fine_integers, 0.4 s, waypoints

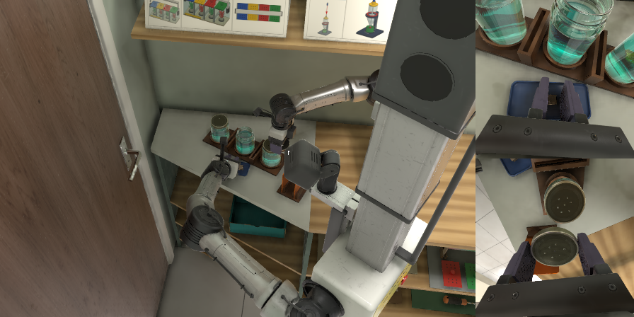R 484 -256 162, 0 0 -100, 22 -97 0, 65. L 629 -160 34, 24 -78 -57, -96 -30 -1, 20. Base. Camera -157 672 1540, 41 -45 -79, -76 -64 -3
48380,-25576,16209,31214,3548,-11,6471,62910,-15967,3390,19210,-14205,10026,2011,0,0,0

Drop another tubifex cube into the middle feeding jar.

48382,-25549,16210,31219,3438,-23,5483,62921,-15976,2865,19203,-14216,10027,1561,-8,22,0
